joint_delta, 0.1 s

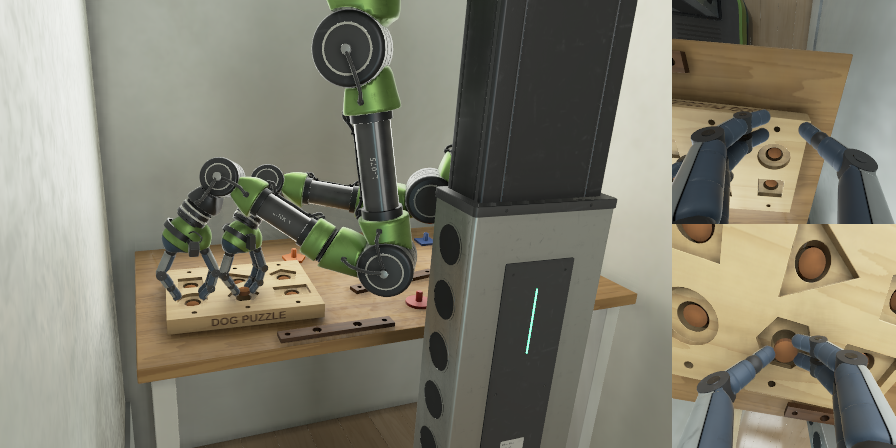R joints -66 35 62 30 -70 130, 298 382 55, 0 -1 -100, 38 -93 0, 18, tips 0 -18 145, 12 17 147, -12 17 147. L joints 60 -18 137 -20 -83 -153, 200 499 102, 0 0 -100, -2 100 0, 31, tips 0 25 146, 12 -23 146, -12 -24 147. Torso joints 622. Base. Camera -799 534 563, 90 -30 -31, -30 -95 4

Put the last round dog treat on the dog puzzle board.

R500500492503508494485t500508497i500493498m500493498 L500500500500500500501t500500500i500501500m500500500 B500500500
